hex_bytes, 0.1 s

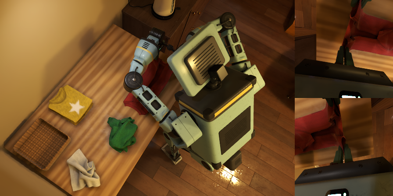R 282 1285 726, -12 99 7, 55 0 83, 6. L 184 1286 795, 11 99 -8, -55 0 -83, 4. Base. Camera 1412, 9 92 37, 100 -10 0

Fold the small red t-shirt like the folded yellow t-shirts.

8027BB7AD800800800F0C80384B7B8800800800FFF800800800
